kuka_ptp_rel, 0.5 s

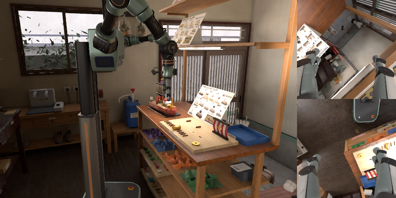R joints -28 137 122 116 -43 -58, 411 -361 363, 0 0 -100, 0 100 0, 126, tips 0 -75 146, 12 74 147, -12 74 147. L joints 8 94 121 51 -73 -77, 536 519 541, 66 42 -63, 14 75 65, 126, tips 0 75 145, 12 -74 147, -12 -74 147. Torso joints 880. Base. Camera 335 -1398 593, -2 97 -24, 100 2 -1

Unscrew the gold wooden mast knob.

R: PTP_REL {A1 -0.35, A2 0.02, A3 -0.06, A4 -0.20, A5 0.28, A6 0.12}
L: PTP_REL {A1 8.22, A2 -9.95, A3 -4.71, A4 4.90, A5 -16.74, A6 -29.60}
SET_torso({t1 1.9})
